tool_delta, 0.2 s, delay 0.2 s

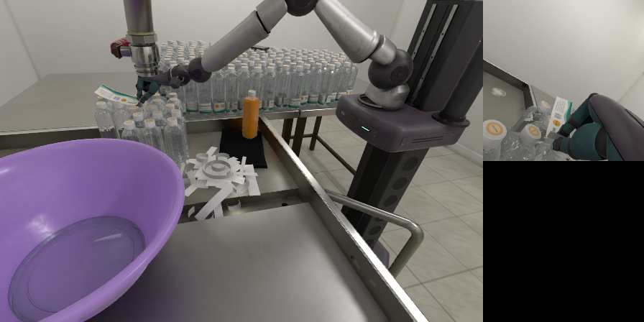R -337 302 807, -57 82 8, -81 -57 12, 0, tips 15 39 126, 16 52 126, 6 44 67, -10 41 59, -22 41 54. Camera 530, 2 57 82, 100 -4 0

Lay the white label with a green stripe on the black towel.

R500532445492500500500t501511497i502490497m500500500r499500500l501499501
